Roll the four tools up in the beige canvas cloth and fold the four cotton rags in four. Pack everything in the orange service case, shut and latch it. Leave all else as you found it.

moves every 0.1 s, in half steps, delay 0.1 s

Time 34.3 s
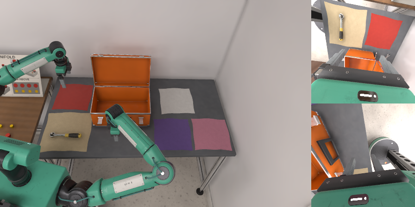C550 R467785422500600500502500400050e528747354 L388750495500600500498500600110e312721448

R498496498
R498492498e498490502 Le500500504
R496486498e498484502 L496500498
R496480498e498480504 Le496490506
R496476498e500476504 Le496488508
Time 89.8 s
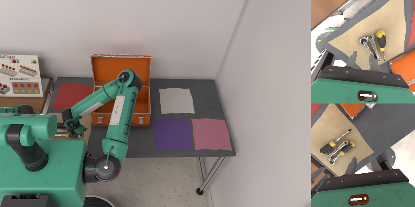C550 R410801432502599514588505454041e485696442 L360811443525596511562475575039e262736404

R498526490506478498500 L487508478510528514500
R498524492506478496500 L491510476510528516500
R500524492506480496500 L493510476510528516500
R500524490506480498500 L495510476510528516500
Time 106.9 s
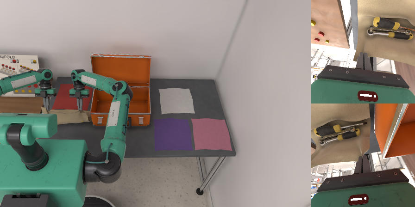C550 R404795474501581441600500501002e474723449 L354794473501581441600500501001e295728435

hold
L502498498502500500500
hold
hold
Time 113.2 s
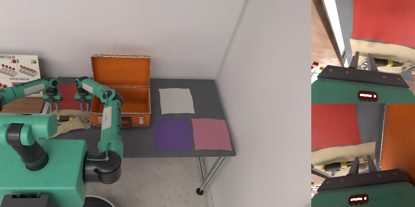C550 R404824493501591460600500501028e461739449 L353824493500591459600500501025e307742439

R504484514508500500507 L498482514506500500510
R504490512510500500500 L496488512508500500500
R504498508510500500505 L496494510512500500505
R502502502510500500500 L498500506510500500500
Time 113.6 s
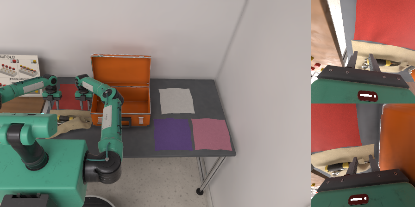C550 R405822497501594465600500501040e461737449 L352822496500593464600500501040e306739440

R500502500508500500500 L500504500508500500500
hold
R502500498
hold
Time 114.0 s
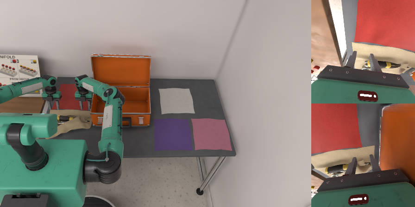C550 R405823497501595469600500501040e463735449 L352823497500595469600500501041e304739439

hold
R502492494
R500486492
R498476490
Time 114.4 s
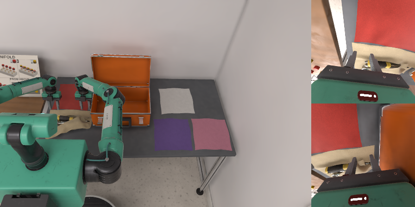C550 R405822497501595469600500501040e463735449 L352823497500595469600500501041e304739439

R496468484
R495458478
R493456470
R493458462
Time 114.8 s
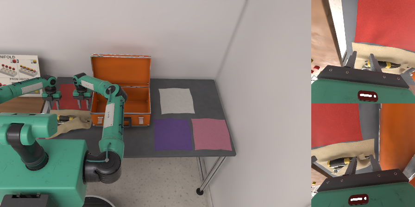C550 R403815494501595469600500501040e466730450 L352823497500595469600500501041e304739439

R495462456498500500500
R495464452496500502500e514468498
R495468450e516474498
R495472456496500500500e514482496
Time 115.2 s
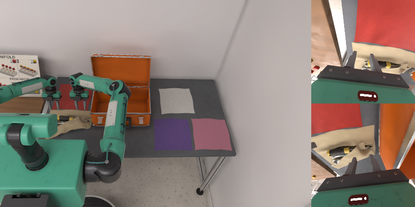C550 R402807484500595468600500501040e471722449 L352823497500595469600500501041e304739439

R497478464
R499484474
R500490484
R500494492
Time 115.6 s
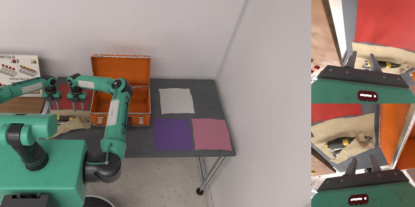C550 R401803478500594467600500501040e474717449 L352823497500595469600500501041e304739439

hold
hold
hold
L506500496500500500497
L514502494500500500488
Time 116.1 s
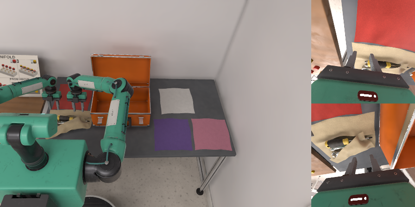C550 R400803477500594466600500501040e474717449 L352823497500595469600500501041e304739439

L526504491
L536506489500500500491
L542508487
L542508485500500500495
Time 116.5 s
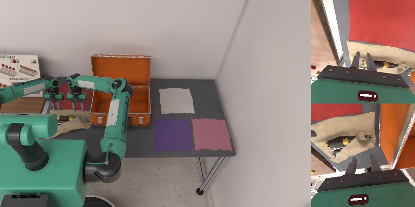C550 R400803477500594466600500501040e474717449 L357824495500595469600500501019e306740440

L534506483
L526506481
L519508476e506502502
L511508476e504498502
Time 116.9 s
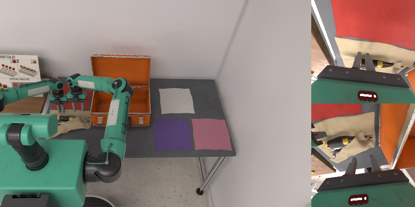C550 R401803477500594466600500501040e474717449 L365826492500595469600500501014e309742441

L505504478e496502498
L502500480
L500500480
L500496482
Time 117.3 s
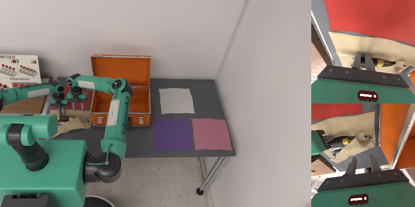C550 R401803477500594466600500501040e474717449 L366828488500595469600500501014e307741440

L502498482
L502498482
L500498482
L500496482
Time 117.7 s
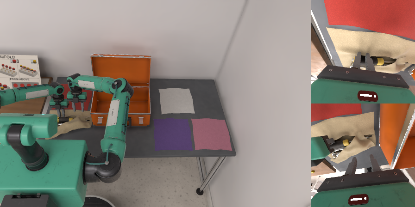C550 R401803477500594466600500501040e474717449 L366828484500595469600500501014e305741439

L500496486
L502498490
hold
hold
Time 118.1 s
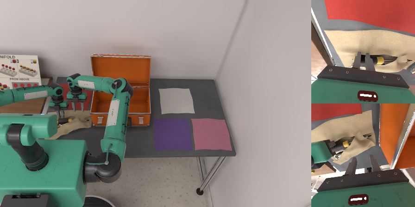C550 R400803477500594466600500501040e474717449 L366827482500595469600500501014e303740438

hold
hold
R502498498 L500494500502504500500
L500488502504508498505
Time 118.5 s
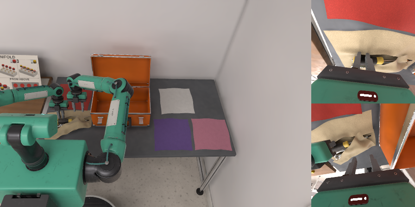C550 R401803477500594466600500501040e474717449 L366828482500595469600500501014e303740438

R504496498 L502478506506514496500
R506494498 L504472508508522494507
R506494498 L504468510510528494500e496480498
R506494498 L502468508512530494503e494478498
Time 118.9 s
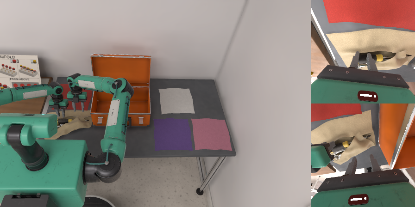C550 R401802477500594466600500501040e475717449 L366824483500596473599497490024e302738438

R508494500 L502474504510532494500e498484500
R508494500 L502482498508534494500
R508492500 L504488492506534494500
R510490500 L502494488506534496503
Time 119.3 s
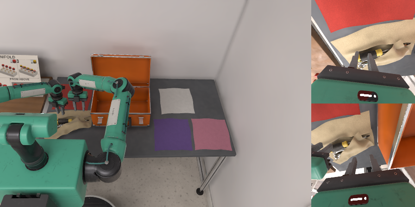C550 R402801478500594466600500501040e476716449 L367818485499598481594494466027e300734437

R512488500 L502496486506534496500
R512490500 L502496486506534496500
R510490500 L502496486506534496500
R510490500 L504496488504534496504e496494498
